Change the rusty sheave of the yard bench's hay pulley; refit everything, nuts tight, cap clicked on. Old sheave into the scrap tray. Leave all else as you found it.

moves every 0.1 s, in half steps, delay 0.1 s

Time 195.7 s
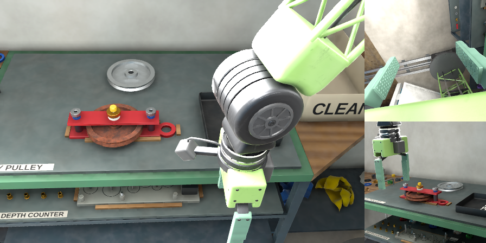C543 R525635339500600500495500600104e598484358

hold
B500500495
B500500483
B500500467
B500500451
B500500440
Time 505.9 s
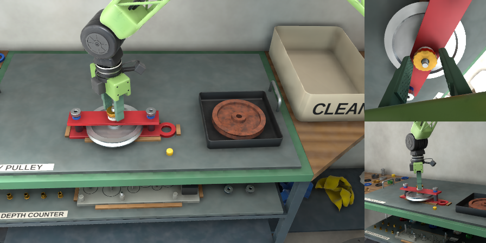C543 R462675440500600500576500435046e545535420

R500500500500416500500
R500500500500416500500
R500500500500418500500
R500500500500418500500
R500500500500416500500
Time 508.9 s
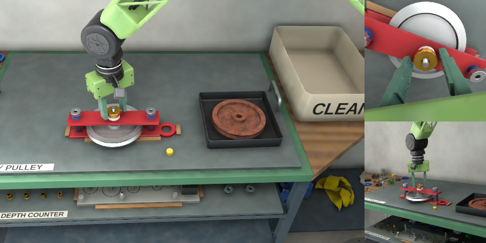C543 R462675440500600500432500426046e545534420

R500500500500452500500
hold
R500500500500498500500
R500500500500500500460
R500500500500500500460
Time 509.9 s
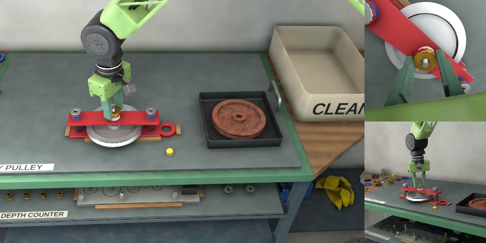C543 R462675440500600500450500413036e545534420

R500500500500536500500
R500500500500566500500
R500500500500580500500
R500500500500584500500
R500500500500584500500
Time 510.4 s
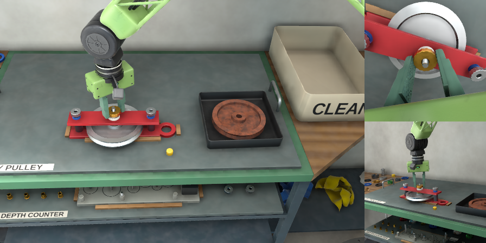C543 R462675440500600500411500454036e545534420

R500500500500582500500
R500500500500582500500
R500500500500584500500
R500500500500584500500
R500500500500584500500
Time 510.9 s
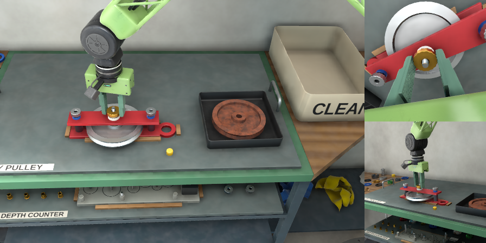C543 R461675440500600500405500530036e545534420

R500500500500584500500
R501500502500584500500
R503500501500584500500
R502500499500582500500
R502500499500580500500
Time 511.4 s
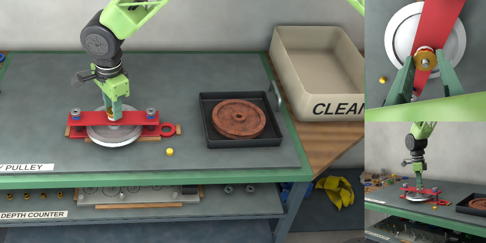C543 R461675440500600500453500588036e545535420

R502500499500580500500
R503500501500582500500
R502500499500584500500
R502500499500584500500
R502500499500584500500
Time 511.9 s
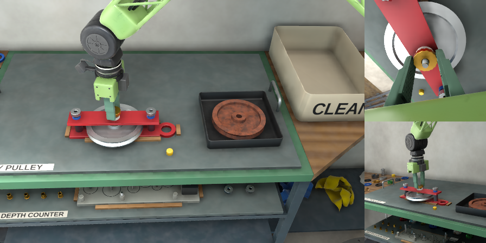C543 R461675440500600500528500596036e545535420

R502500499500584500500
R502500499498582501500
R502500499498582501500
R502500499500584500500
R502500499500584500500
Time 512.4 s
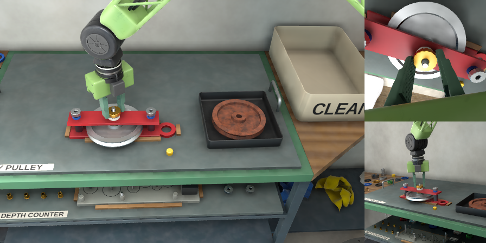C543 R461675440500600500588500548036e545535420

R501500497498584501500
R501500497498584501500
R502500499500584500500
R502500499500582500500
R501500497500582500500
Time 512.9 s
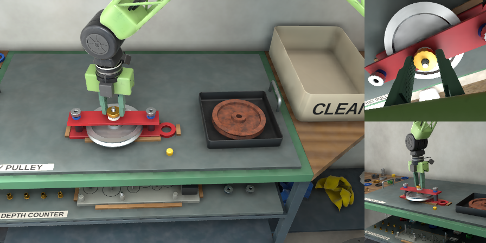C543 R462675440500600500596500473036e545535420

R501500497500584500500
R499500498500584500500
R500500500500582500500
R499500498500580500500
R499500498500580500500
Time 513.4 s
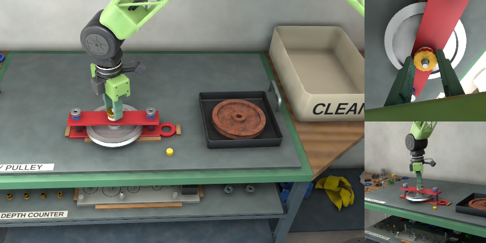C543 R462675440500600500550500413036e545535420

R499500498500582500500
R500500500500568500500
R500500500500536500500
hold
hold
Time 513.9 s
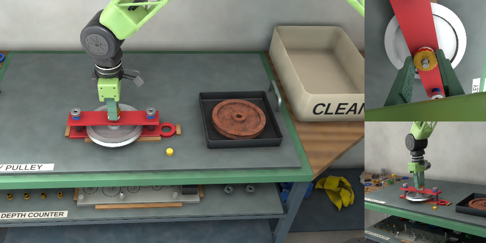C543 R462675440500600500506500400036e545535420

R499500498500500500510
hold
hold
hold
R501500502500496500500
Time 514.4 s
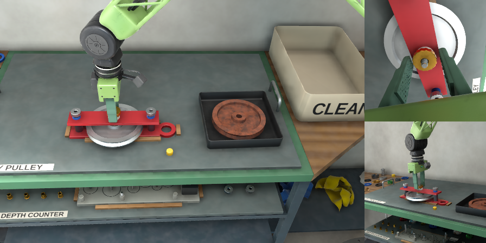C543 R462675440500600500505500400046e545535420

R500500500500468500500
R500500500500436500500
R500500500500422500500
R500500500500418500500
R500500500500418500500
